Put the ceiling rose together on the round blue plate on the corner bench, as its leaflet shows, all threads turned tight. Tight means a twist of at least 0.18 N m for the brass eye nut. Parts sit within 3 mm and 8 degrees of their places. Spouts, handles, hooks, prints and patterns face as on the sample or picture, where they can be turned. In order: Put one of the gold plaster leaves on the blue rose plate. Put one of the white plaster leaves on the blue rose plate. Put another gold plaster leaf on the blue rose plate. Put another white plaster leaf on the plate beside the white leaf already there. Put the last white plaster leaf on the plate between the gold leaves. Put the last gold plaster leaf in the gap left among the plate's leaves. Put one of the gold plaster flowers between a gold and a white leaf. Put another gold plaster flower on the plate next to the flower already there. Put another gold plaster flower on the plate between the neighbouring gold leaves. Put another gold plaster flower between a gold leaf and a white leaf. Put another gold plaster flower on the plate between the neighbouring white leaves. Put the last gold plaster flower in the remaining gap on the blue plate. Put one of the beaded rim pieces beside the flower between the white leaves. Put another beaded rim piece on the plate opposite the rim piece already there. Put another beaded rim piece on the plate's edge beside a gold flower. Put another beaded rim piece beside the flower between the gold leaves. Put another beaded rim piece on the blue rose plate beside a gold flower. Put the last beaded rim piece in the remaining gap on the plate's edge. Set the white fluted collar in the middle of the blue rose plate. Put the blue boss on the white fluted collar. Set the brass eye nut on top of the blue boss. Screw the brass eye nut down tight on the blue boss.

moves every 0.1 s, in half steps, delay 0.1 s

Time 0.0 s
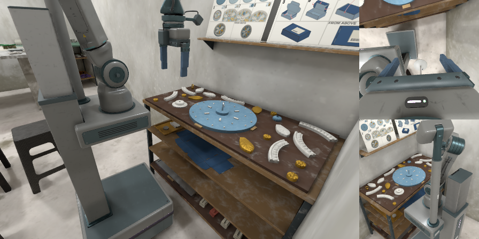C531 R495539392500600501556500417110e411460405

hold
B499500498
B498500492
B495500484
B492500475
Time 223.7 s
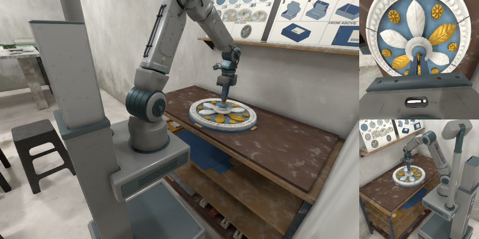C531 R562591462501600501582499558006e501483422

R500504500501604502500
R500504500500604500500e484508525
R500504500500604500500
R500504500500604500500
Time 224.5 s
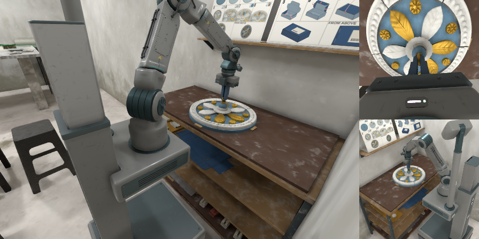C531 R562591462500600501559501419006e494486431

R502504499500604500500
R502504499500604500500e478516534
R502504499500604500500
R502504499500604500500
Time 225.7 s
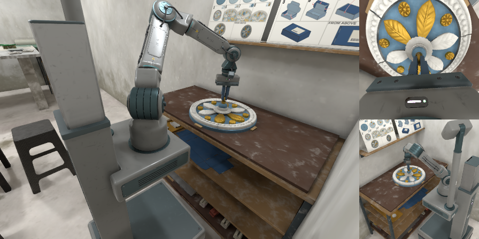C531 R562591463499600502401499514006e482498452

R500502497500604500500
R500502497498604501500
R500502497498604501500
R500502497498602501500
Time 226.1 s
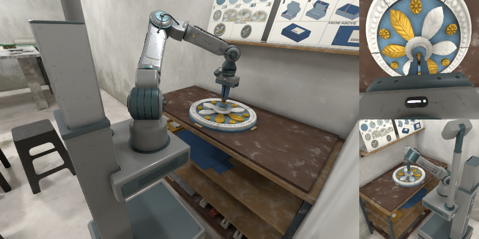C531 R562592463499600502439498579006e478506460

R500502497498586501500e490540530
R499502498498566501500
R499502498500536500500
R499502498500512500500
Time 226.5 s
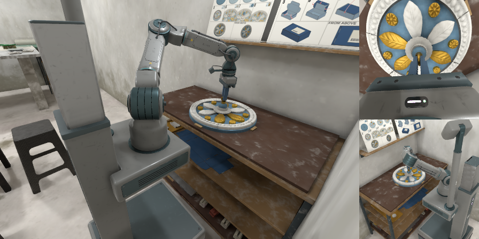C531 R562592463499600502492498600006e476514466

hold
hold
R499502498500500500538
hold
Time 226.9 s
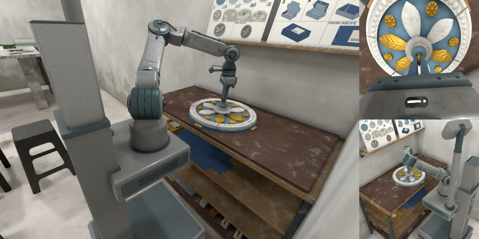C531 R562592463499600502495498600012e476514466

hold
hold
R502500499500494500500
R502500499500472500500
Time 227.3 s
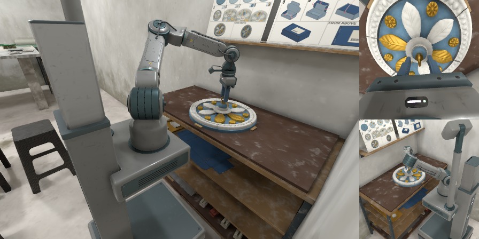C531 R562592462499600502494498600044e476514466

R500500500500446500500
R500500500500418500500
R500500500500400500500e509466473
R500500500500392500500
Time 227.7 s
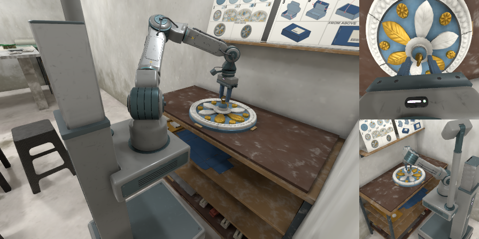C531 R562592462499600502449498586044e478510463

R500500500500390500500
R502498499500390500500
R499498498500390500500e515464466
R498500501500388500500
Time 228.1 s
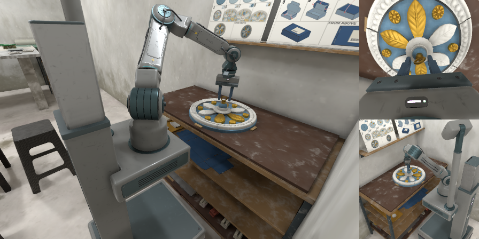C531 R562592462499600502402499522044e481501455

R500500500500390500500
R502500499500390500500
R500500500500390500500e518474464
R500500500500390500500
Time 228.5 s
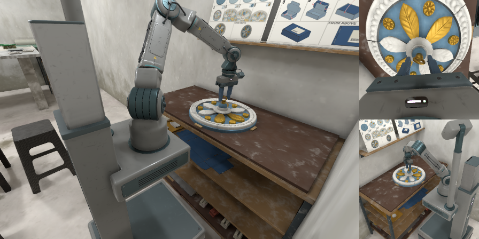C531 R562592462499600501418500442044e485494447

R500500500500390500500
R500498497500390500500
R500498500500390500500e519482468
R500500500500390500500
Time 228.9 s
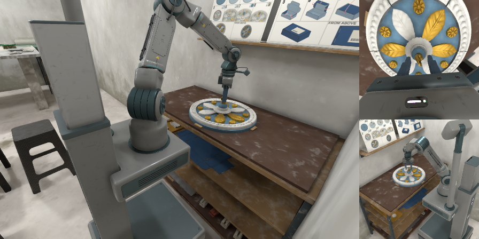C531 R562592462500600501487501401044e490489439

R498500501500390500500
R500500500500390500500
R500498500500390500500e516490475
R500500500500390500500
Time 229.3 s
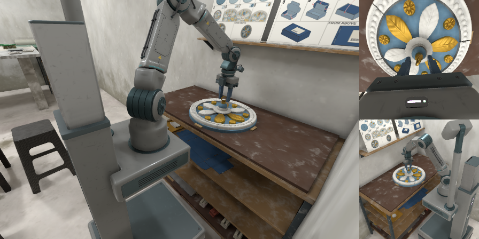C531 R562592462500600501564501423044e494486432

R500500500500390500500
R502500499500390500500
R500500500500390500500e515494481
R500498500500388500500
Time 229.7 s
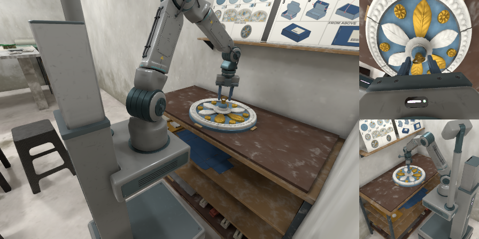C531 R562591462500600501600500495044e498484427

R500500500500388500500
R502500499500390500500
R500500500500390500500
R498498501500390500500e509498486
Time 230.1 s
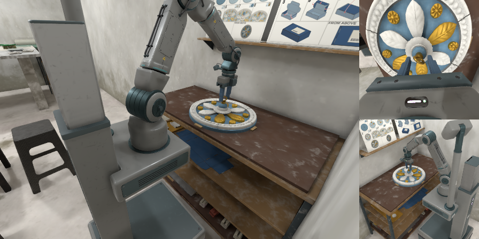C531 R562591462500600501571499571044e501483422

R500500500500394500500
R500500500500410500500
R502500499502430499500
R500500500502460499500
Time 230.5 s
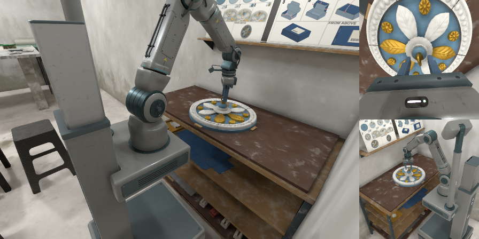C531 R562591462500600501506499600044e504483419

hold
hold
R500500500500502500460
R500500500500500500460
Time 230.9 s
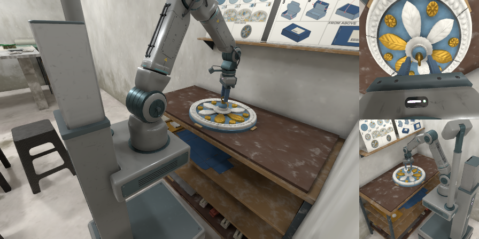C531 R562591462500600502495498600044e504483418

R500500500500500500462
hold
hold
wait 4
R500500500500524500508
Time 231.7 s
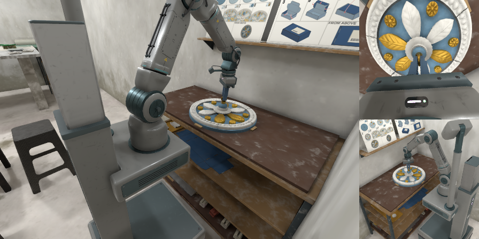C531 R562591462500600502495499600006e504483418

R500500500500552500500
R500500500500576500500
R500502500500590500500
R500502500501598502500e486504521
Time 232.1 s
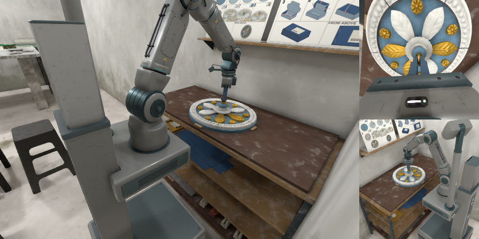C531 R562591462501600501537499593006e503483419

R500502500501600502500
R500502500500600500500
R500500500500600500500
R500500500500600500500
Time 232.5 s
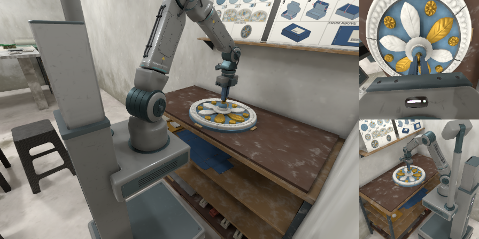C531 R562591462500600501590499543006e500483423

R500500500500600500500
R500500500500600500500
R500500500500598500500e484508525
R500500500500582500500
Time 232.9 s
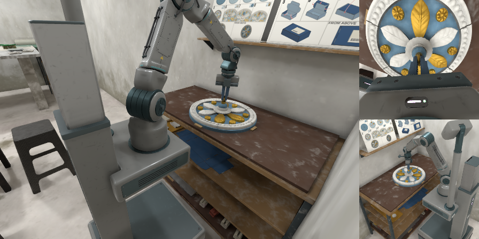C531 R562591462500600501595500470006e497484427

R500500500500562500500
R500500500500534500500
R500500500500512500500
hold
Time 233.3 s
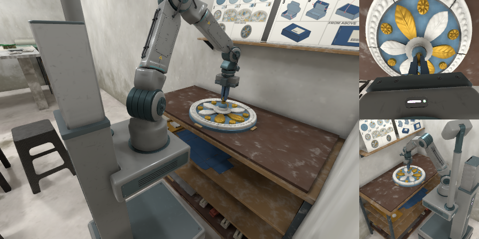C531 R562592462500600501577501437006e495485431

hold
R502500499502546499500
R502502499502592499500
R502502499500608500500e480514533
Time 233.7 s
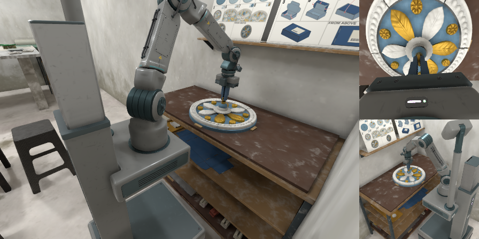C531 R562592462500600501560501420006e494486431

R502500499500602500500
R502500499500566500500
hold
hold
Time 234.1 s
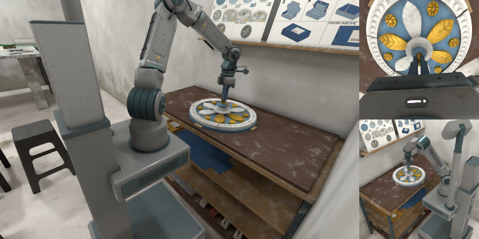C531 R562592462500600501505501400006e491488437

hold
R502500499500546500500
R502502499500592500500
R502502499500610500500e476522538
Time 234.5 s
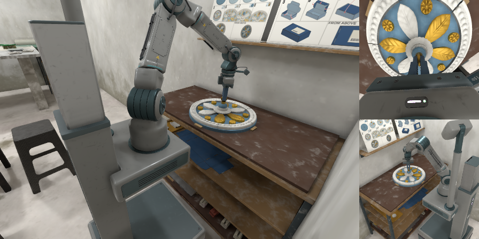C531 R562592462500600501482501402006e490489438

R502502499500602500500
R502500499500564500500
R502500499500524500500
hold
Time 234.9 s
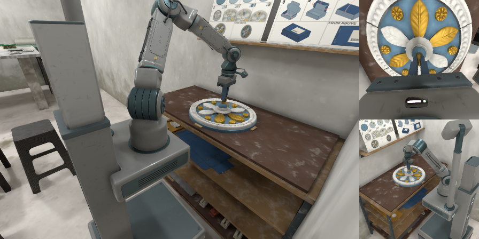C531 R562592463500600501430501428006e486492444

hold
R500502497500546500500
R500502497500592500500
R500502497500608500500
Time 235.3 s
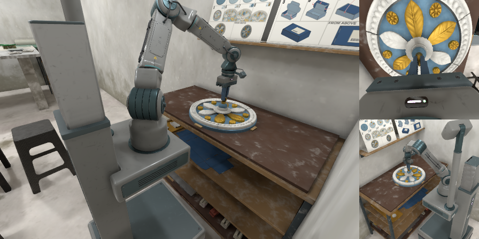C531 R562592463500600502415500447006e485493446

R500502497500602500500e480534543
R500502497500566500500
hold
hold
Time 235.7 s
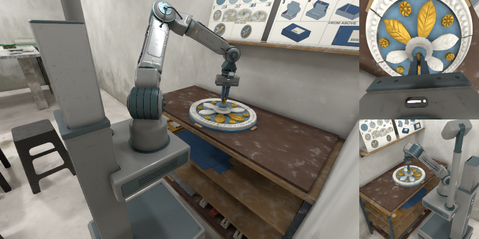C531 R562592463500600502400500503006e482499453

hold
R500502497498546501500
R500502497498592501500
R500502497500610500500
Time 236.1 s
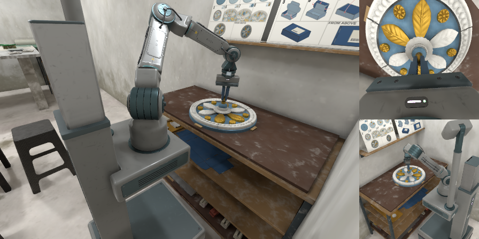C531 R562592463499600502404499526006e481500454

R500502497500604500500
R499502498500566500500
hold
hold
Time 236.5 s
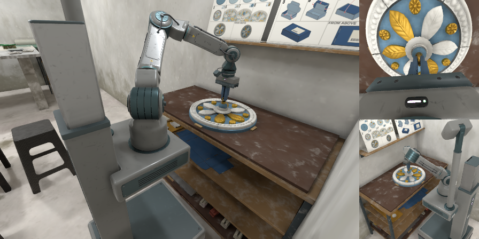C531 R562592463500600502434498575006e478506460

hold
R499502498498538501500e495522516
R499502498498574501500
R499502498500588500508
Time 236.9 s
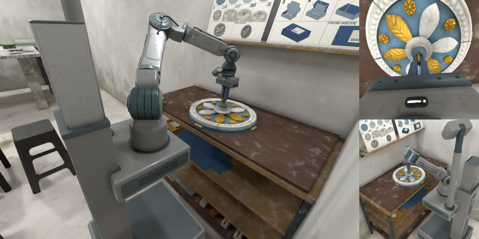C531 R562592463499600502449498586007e478508461

R499502498500584500508
R499502498500556500508
R500502497500524500508
R499502498500510500508
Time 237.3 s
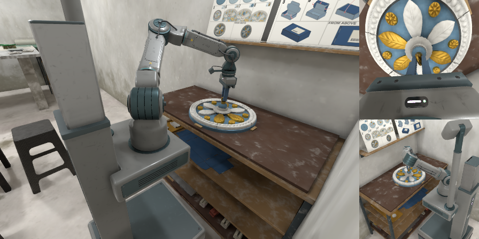C531 R562592463499600502491498600013e477513465

hold
hold
hold
R499502498498502501533
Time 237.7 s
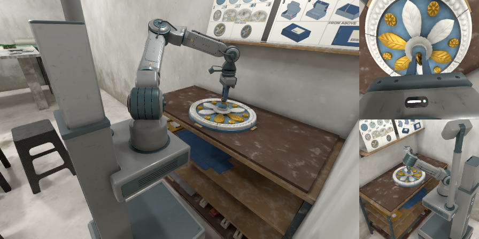C531 R562592463500600502493498600013e477514466

hold
hold
hold
R500496500
R500492500
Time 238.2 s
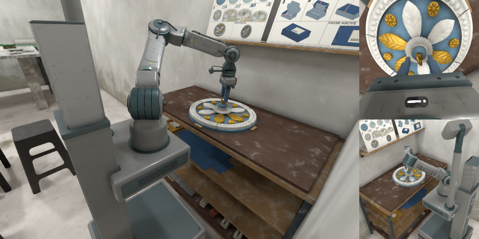C531 R562592462499600502494498600046e477514466

R500484500
R502476499e493496498
R496466495
R486460488
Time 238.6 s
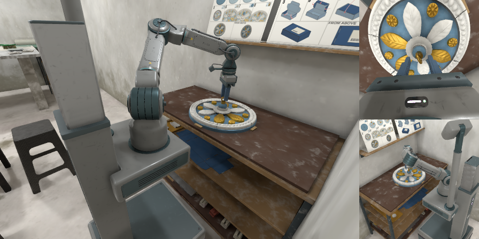C531 R562589462499600502494498600046e476513465

R476456478
R468458471
R467466473500500500500
R473476478
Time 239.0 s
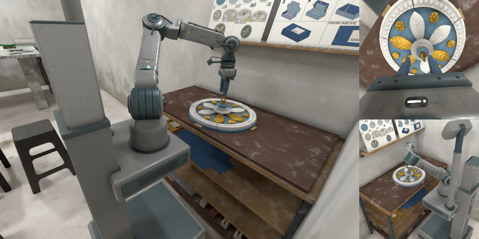C531 R557580458499600502494498600046e471508461

R485488487
R495496494
hold
R500500500
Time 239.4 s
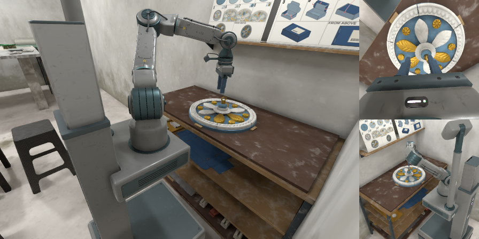C531 R553577455499600502494498600046e467505459

hold
hold
hold
hold
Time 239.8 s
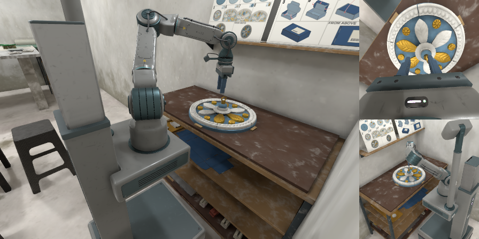C531 R553577455499600502494498600046e467505459

hold
hold
hold
hold
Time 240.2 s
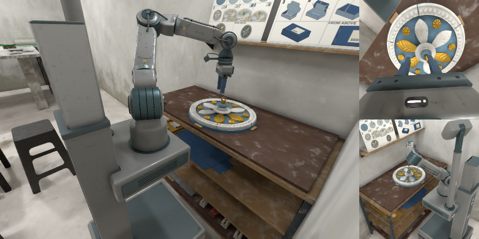C531 R553577455499600502494498600046e467505459

done
